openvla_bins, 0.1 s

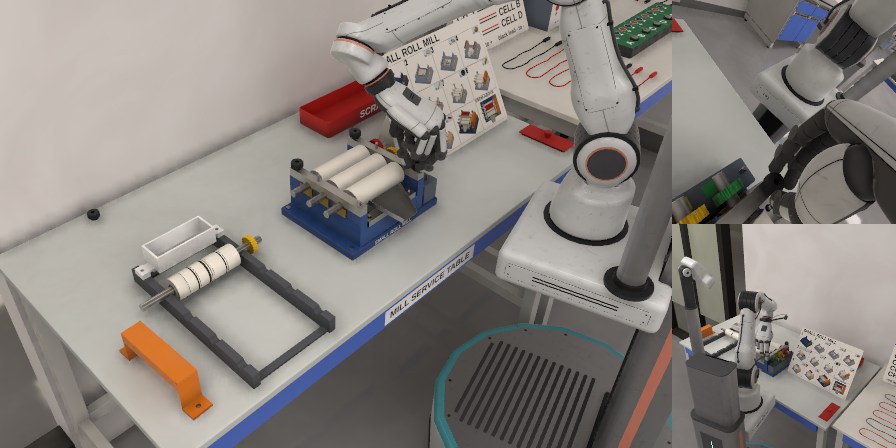R 174 -136 1474, 1 78 63, 94 20 -27, 12, tips 16 50 175, 34 87 178, 8 78 175, -14 61 79, -31 60 72. Base. Camera 1762, 0 -78 -63

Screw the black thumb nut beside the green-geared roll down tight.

128 128 128 128 128 128 1 122 119 131 129 134 130 128 129 128 128 128 128 128 128 128 128 128 128
